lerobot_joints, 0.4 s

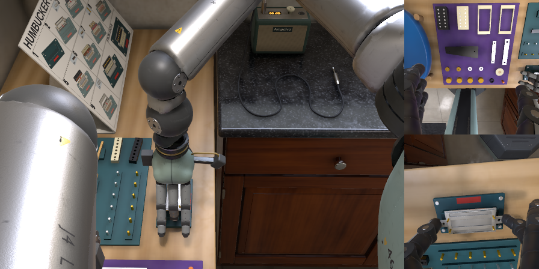R joints 104 63 -124 121 -68 -6 50, 415 -328 37, 0 0 -100, -8 100 0, 87, tips 0 -54 145, 23 88 140, 0 51 147, -23 88 140. L joints 130 4 -116 97 -62 37 -86, 485 -28 256, 0 0 -100, 0 -100 0, 126, tips 0 76 145, 23 -74 147, 0 -74 147, -23 -74 147. Torso joints 719. Base. Camera 311 150 769, 7 -66 -75, -100 -10 0
{"right_j1.pos": 104.2, "right_j2.pos": 63.0, "right_j3.pos": -124.2, "right_j4.pos": 121.2, "right_j5.pos": -67.9, "right_j6.pos": -5.6, "right_j7.pos": 50.5, "right_grip.pos": 69, "right_thumb_x.pos": 0.0, "right_thumb_y.pos": -53.8, "right_thumb_z.pos": 145.2, "right_index_x.pos": 23.0, "right_index_y.pos": 88.2, "right_index_z.pos": 140.5, "right_middle_x.pos": 0.0, "right_middle_y.pos": 51.1, "right_middle_z.pos": 146.6, "right_ring_x.pos": -23.0, "right_ring_y.pos": 88.2, "right_ring_z.pos": 140.5, "left_j1.pos": 129.9, "left_j2.pos": 3.7, "left_j3.pos": -116.2, "left_j4.pos": 97.4, "left_j5.pos": -61.7, "left_j6.pos": 36.6, "left_j7.pos": -86.3, "left_grip.pos": 100, "left_thumb_x.pos": 0.0, "left_thumb_y.pos": 75.7, "left_thumb_z.pos": 144.9, "left_index_x.pos": 23.0, "left_index_y.pos": -74.1, "left_index_z.pos": 146.5, "left_middle_x.pos": 0.0, "left_middle_y.pos": -74.1, "left_middle_z.pos": 146.5, "left_ring_x.pos": -23.0, "left_ring_y.pos": -74.1, "left_ring_z.pos": 146.5, "t1.pos": 719.2, "forward.pos": 0.0, "left.pos": 0.0, "turn_left.pos": 0.0}

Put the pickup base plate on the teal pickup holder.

{"right_j1.pos": 103.9, "right_j2.pos": 62.8, "right_j3.pos": -124.2, "right_j4.pos": 120.5, "right_j5.pos": -67.7, "right_j6.pos": -5.4, "right_j7.pos": 50.0, "right_grip.pos": 58, "right_thumb_x.pos": 0.0, "right_thumb_y.pos": -49.4, "right_thumb_z.pos": 145.6, "right_index_x.pos": 23.0, "right_index_y.pos": 92.5, "right_index_z.pos": 137.3, "right_middle_x.pos": 0.0, "right_middle_y.pos": 43.9, "right_middle_z.pos": 146.9, "right_ring_x.pos": -23.0, "right_ring_y.pos": 92.5, "right_ring_z.pos": 137.3, "left_j1.pos": 130.0, "left_j2.pos": 3.7, "left_j3.pos": -116.1, "left_j4.pos": 97.4, "left_j5.pos": -61.7, "left_j6.pos": 36.6, "left_j7.pos": -86.3, "left_grip.pos": 100, "left_thumb_x.pos": 0.0, "left_thumb_y.pos": 75.8, "left_thumb_z.pos": 144.9, "left_index_x.pos": 23.0, "left_index_y.pos": -74.1, "left_index_z.pos": 146.5, "left_middle_x.pos": 0.0, "left_middle_y.pos": -74.1, "left_middle_z.pos": 146.5, "left_ring_x.pos": -23.0, "left_ring_y.pos": -74.1, "left_ring_z.pos": 146.5, "t1.pos": 719.2, "forward.pos": -0.1, "left.pos": 0.1, "turn_left.pos": 0.0}
